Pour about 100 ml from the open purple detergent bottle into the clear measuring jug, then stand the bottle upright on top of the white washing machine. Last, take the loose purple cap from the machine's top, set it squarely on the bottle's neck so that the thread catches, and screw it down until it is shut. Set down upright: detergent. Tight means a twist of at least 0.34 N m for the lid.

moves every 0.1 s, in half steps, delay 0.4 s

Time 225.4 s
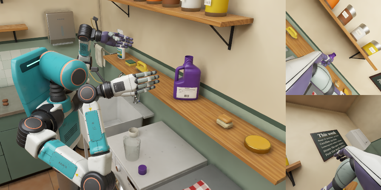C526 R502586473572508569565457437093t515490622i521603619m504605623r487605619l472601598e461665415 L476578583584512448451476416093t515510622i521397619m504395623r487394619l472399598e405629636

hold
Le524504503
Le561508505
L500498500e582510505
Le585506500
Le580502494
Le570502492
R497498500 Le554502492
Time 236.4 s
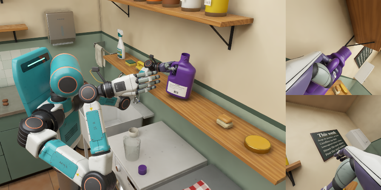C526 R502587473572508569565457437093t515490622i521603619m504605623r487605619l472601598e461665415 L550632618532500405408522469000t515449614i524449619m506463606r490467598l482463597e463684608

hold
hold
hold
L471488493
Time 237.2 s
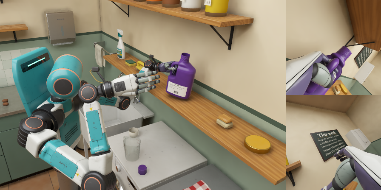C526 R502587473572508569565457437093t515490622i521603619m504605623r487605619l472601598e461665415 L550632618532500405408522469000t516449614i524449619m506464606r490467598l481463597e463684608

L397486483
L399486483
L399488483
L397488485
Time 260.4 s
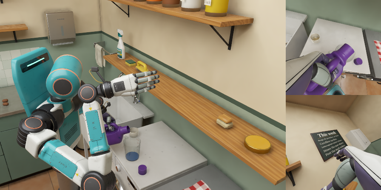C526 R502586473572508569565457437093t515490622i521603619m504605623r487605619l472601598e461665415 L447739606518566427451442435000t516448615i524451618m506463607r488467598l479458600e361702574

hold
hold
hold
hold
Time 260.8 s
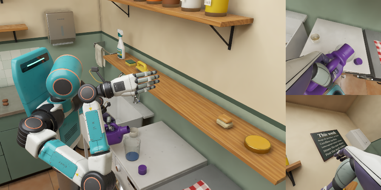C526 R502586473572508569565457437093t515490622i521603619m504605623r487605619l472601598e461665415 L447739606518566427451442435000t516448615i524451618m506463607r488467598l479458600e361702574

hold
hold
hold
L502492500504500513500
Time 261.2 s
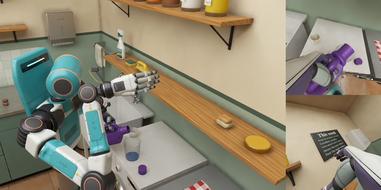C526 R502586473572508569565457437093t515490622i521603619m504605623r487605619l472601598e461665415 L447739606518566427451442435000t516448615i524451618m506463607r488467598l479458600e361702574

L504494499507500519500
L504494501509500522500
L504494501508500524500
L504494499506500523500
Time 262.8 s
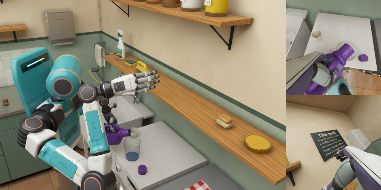C526 R502586473572508569565457437093t515490622i521603619m504605623r487605619l472601598e461665415 L449740605506571429461436433000t516448615i524451618m506463607r488467598l479458600e364702583

hold
hold
L500490502
L500490502
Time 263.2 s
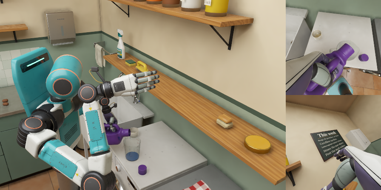C526 R502586473572508569565457437093t515490622i521603619m504605623r487605619l472601598e461665415 L449740605505570429462436433000t516448615i524451618m506463607r488467598l479458600e365702583

hold
hold
hold
hold
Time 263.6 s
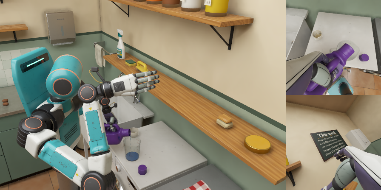C526 R502586473572508569565457437093t515490622i521603619m504605623r487605619l472601598e461665415 L449740605504571430463436433000t516448615i524451618m506463607r488467598l479458600e365702584

L500488502505500509500
L500486500506500511500
L500486500506500511500
hold
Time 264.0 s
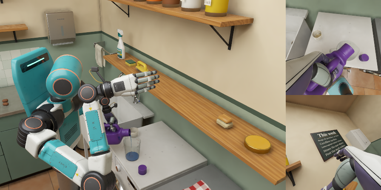C526 R502586473572508569565457437093t515490622i521603619m504605623r487605619l472601598e461665415 L449740605504571430463436433000t516448615i524451618m506463607r488467598l479458600e365702584

hold
hold
hold
hold
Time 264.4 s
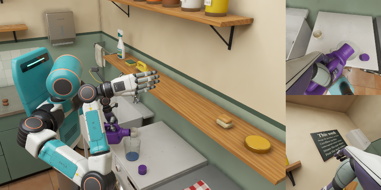C526 R502586473572508569565457437093t515490622i521603619m504605623r487605619l472601598e461665415 L449739605503571430464435433000t516448615i524451618m506463607r488467598l479458600e365702585

hold
hold
hold
hold
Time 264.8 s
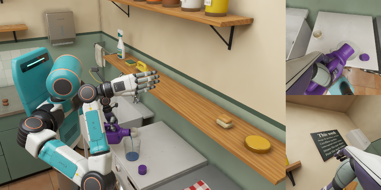C526 R502586473572508569565457437093t515490622i521603619m504605623r487605619l472601598e461665415 L449739605503571430464435433000t516448615i524451618m506463607r488467598l479458600e366702585

hold
hold
hold
hold
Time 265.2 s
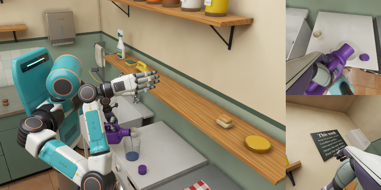C526 R502586473572508569565457437093t515490622i521603619m504605623r487605619l472601598e461665415 L449739605503571430464435433000t516448615i524451618m506463607r488467598l479458600e366702585

hold
hold
L493490503503500496500
L487490504501500484500
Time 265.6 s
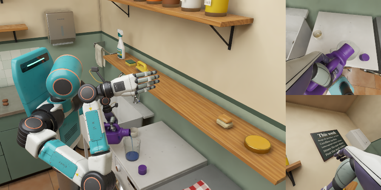C526 R502586473572508569565457437093t515490622i521603619m504605623r487605619l472601598e461665415 L449739605503571430464435433000t516448615i524451618m506463607r488467598l479458600e366702585

L483492503499500480500
L486492502501500482500
L491492503503500492500
L498490502504500503500
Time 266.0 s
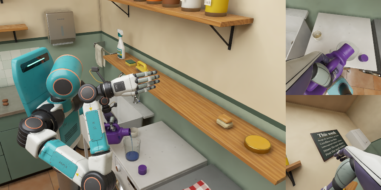C526 R502586473572508569565457437093t515490622i521603619m504605623r487605619l472601598e461665415 L449739605507570429461437433000t516448615i524451618m506463607r488467598l479458600e365702584

hold
hold
L498490502
hold
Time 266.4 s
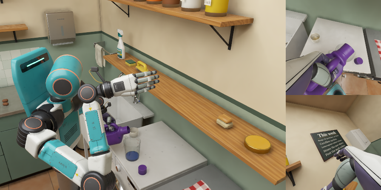C526 R502586473572508569565457437093t515490622i521603619m504605623r487605619l472601598e461665415 L447739606517567428452442435000t516448615i524451618m506463607r488467598l479458600e361702575

hold
hold
hold
hold
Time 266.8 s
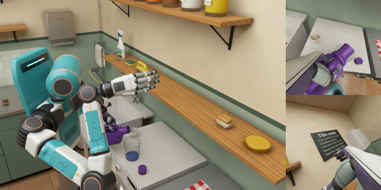C526 R502586473572508569565457437093t515490622i521603619m504605623r487605619l472601598e461665415 L447739606517567427452441435000t516448615i524451618m506463607r488467598l479458600e361702575

hold
hold
hold
hold
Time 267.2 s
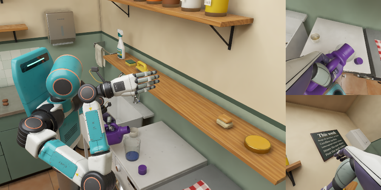C526 R502586473572508569565457437093t515490622i521603619m504605623r487605619l472601598e461665415 L447739606517567427452441435000t516448615i524451618m506463607r488467598l479458600e361702575

hold
hold
hold
hold
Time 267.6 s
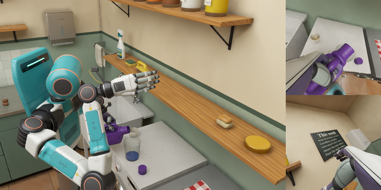C526 R502586473572508569565457437093t515490622i521603619m504605623r487605619l472601598e461665415 L447739606517567427452441435000t516448615i524451618m506463607r488467598l479458600e361702575

hold
hold
hold
hold
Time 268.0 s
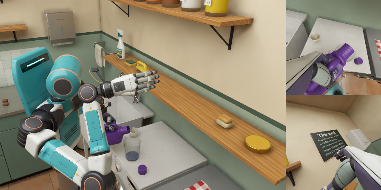C526 R502586473572508569565457437093t515490622i521603619m504605623r487605619l472601598e461665415 L447739606517567427452441435000t516448615i524451618m506463607r488467598l479458600e361702575

hold
hold
hold
hold
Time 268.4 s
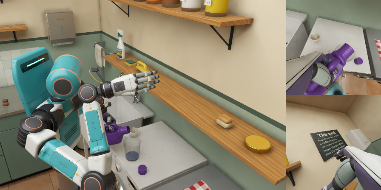C526 R502586473572508569565457437093t515490622i521603619m504605623r487605619l472601598e461665415 L447739606517567427452441435000t516448615i524451618m506463607r488467598l479458600e361702575

hold
hold
hold
hold
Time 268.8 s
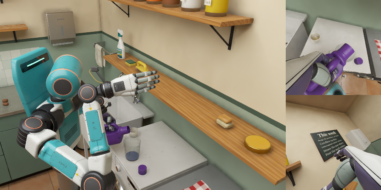C526 R502586473572508569565457437093t515490622i521603619m504605623r487605619l472601598e461665415 L447739606517567427452441435000t516448615i524451618m506463607r488467598l479458600e361702575

hold
hold
hold
hold
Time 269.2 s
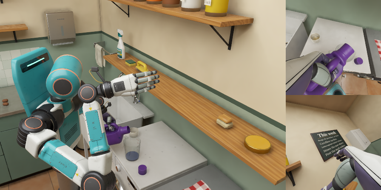C526 R502586473572508569565457437093t515490622i521603619m504605623r487605619l472601598e461665415 L447739606517567427452441435000t516448615i524451618m506463607r488467598l479458600e361702575

hold
hold
hold
hold
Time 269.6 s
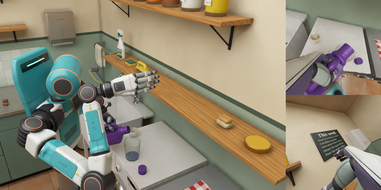C526 R502586473572508569565457437093t515490622i521603619m504605623r487605619l472601598e461665415 L447739606517567427452441435000t516448615i524451618m506463607r488467598l479458600e361702575

hold
hold
hold
hold
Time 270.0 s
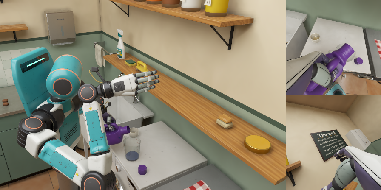C526 R502586473572508569565457437093t515490622i521603619m504605623r487605619l472601598e461665415 L447739606517567427452441435000t516448615i524451618m506463607r488467598l479458600e361702575

hold
hold
hold
hold
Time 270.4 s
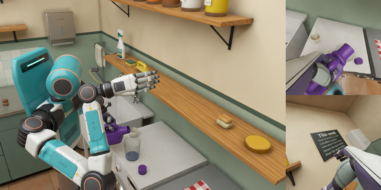C526 R502586473572508569565457437093t515490622i521603619m504605623r487605619l472601598e461665415 L447739606517567427452441435000t516448615i524451618m506463607r488467598l479458600e361702575

hold
hold
hold
hold
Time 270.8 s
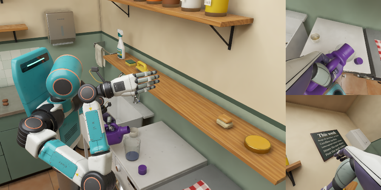C526 R502586473572508569565457437093t515490622i521603619m504605623r487605619l472601598e461665415 L447739606517567427452441435000t516448615i524451618m506463607r488467598l479458600e361702575

hold
hold
hold
hold
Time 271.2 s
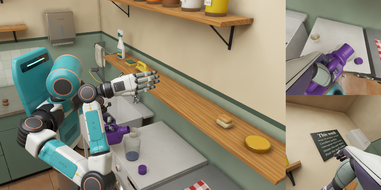C526 R502586473572508569565457437093t515490622i521603619m504605623r487605619l472601598e461665415 L447739606517567427452441435000t516448615i524451618m506463607r488467598l479458600e361702575

hold
hold
hold
hold
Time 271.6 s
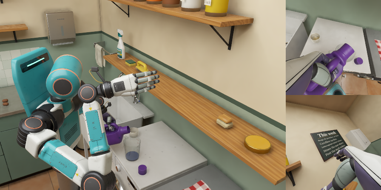C526 R502586473572508569565457437093t515490622i521603619m504605623r487605619l472601598e461665415 L447739606517567427452441435000t516448615i524451618m506463607r488467598l479458600e361702575

hold
hold
hold
hold
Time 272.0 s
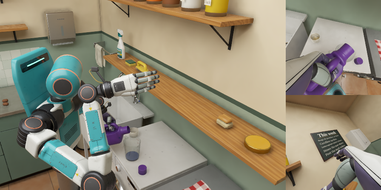C526 R502586473572508569565457437093t515490622i521603619m504605623r487605619l472601598e461665415 L447739606517567427452441435000t516448615i524451618m506463607r488467598l479458600e361702575

hold
hold
hold
hold
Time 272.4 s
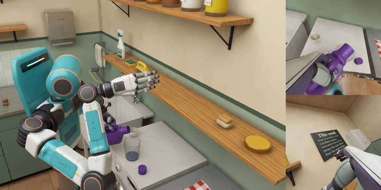C526 R502586473572508569565457437093t515490622i521603619m504605623r487605619l472601598e461665415 L447739606517567427452441435000t516448615i524451618m506463607r488467598l479458600e361702575

hold
hold
hold
hold
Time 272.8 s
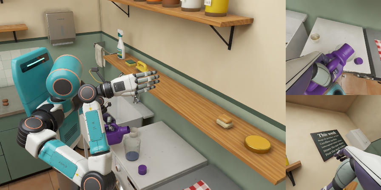C526 R502586473572508569565457437093t515490622i521603619m504605623r487605619l472601598e461665415 L447739606517567427452441435000t516448615i524451618m506463607r488467598l479458600e361702575

hold
hold
hold
hold
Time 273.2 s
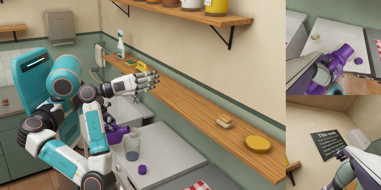C526 R502586473572508569565457437093t515490622i521603619m504605623r487605619l472601598e461665415 L447739606517567427452441435000t516448615i524451618m506463607r488467598l479458600e361702575

hold
hold
hold
hold
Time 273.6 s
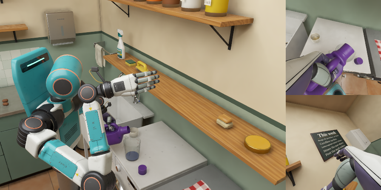C526 R502586473572508569565457437093t515490622i521603619m504605623r487605619l472601598e461665415 L447739606517567427452441435000t516448615i524451618m506463607r488467598l479458600e361702575

hold
hold
hold
hold
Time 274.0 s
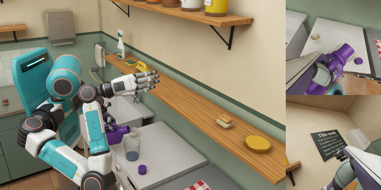C526 R502586473572508569565457437093t515490622i521603619m504605623r487605619l472601598e461665415 L447739606517567427452441435000t516448615i524451618m506463607r488467598l479458600e361702575

hold
hold
hold
hold
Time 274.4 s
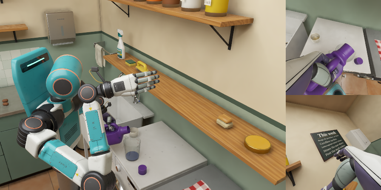C526 R502586473572508569565457437093t515490622i521603619m504605623r487605619l472601598e461665415 L447739606517567427452441435000t516448615i524451618m506463607r488467598l479458600e361702575

hold
hold
hold
hold
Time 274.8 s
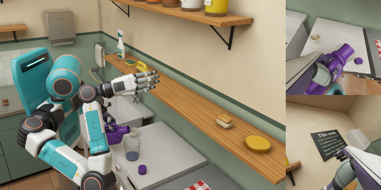C526 R502586473572508569565457437093t515490622i521603619m504605623r487605619l472601598e461665415 L447739606517567427452441435000t516448615i524451618m506463607r488467598l479458600e361702575

hold
hold
hold
hold
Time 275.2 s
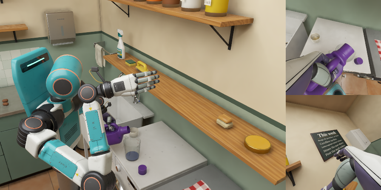C526 R502586473572508569565457437093t515490622i521603619m504605623r487605619l472601598e461665415 L447739606517567427452441435000t516448615i524451618m506463607r488467598l479458600e361702575

hold
hold
hold
hold
